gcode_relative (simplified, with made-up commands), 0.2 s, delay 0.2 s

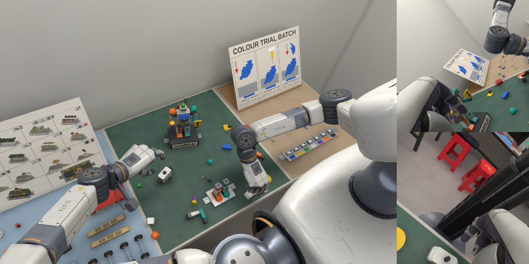R 307 -104 63, 0 2 -100, -100 -9 0, 33, tips 15 14 124, 15 80 125, 7 44 74, -10 40 66, -22 39 59. L 463 204 233, 17 -47 -87, -30 81 -50, 22, tips 15 -21 124, 15 -73 126, 6 -44 74, -10 -40 66, -21 -39 59. Base. Camera 40 340 960, 51 -34 -79, -50 -87 5

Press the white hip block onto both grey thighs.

T1 G91 G1 X0.4 Y0.3 Z-0.7 A-0.2 B0.0 C0.0 S32.5
